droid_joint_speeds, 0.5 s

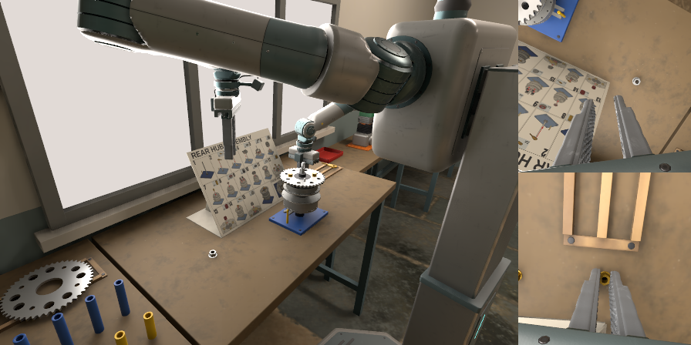R joints 75 29 -109 98 -109 67 -21, 555 -132 16, 0 0 -100, -99 -11 0, 13. L joints 120 62 -122 133 96 -77 -69, 440 316 297, 0 0 -100, -70 72 0, 27. Torso joints 868. Base. Camera -228 752 579, 71 -58 -40, -63 -78 1

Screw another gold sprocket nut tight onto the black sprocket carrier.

[0.17, -0.01, -0.05, 0.15, 0.10, 0.03, -0.45, 1.00, 0.00, 0.00, 0.00, 0.00, 0.00, 0.00, 0.00, 0.79, 0.000, 0.000, 0.000, 0.000]
